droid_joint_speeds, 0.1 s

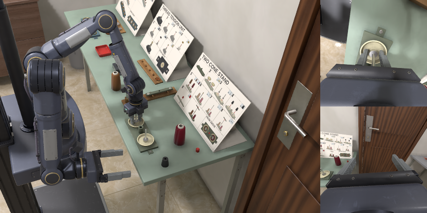R joints 105 4 0 140 83 91 2, 227 -447 361, 98 -13 -11, -10 -97 24, 110. L joints -11 68 7 96 126 -33 169, 447 39 32, 0 0 -100, 96 26 0, 34. Torso joints 574. Base. Camera 15 -1174 1302, 31 67 -67, 92 -39 4

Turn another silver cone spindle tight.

[0.00, 0.00, 0.00, 0.00, 0.00, 0.00, 0.00, 0.00, 0.00, 0.00, 0.00, 0.00, 0.00, 0.00, 0.00, 0.91, 0.000, 0.000, 0.000, 0.00]
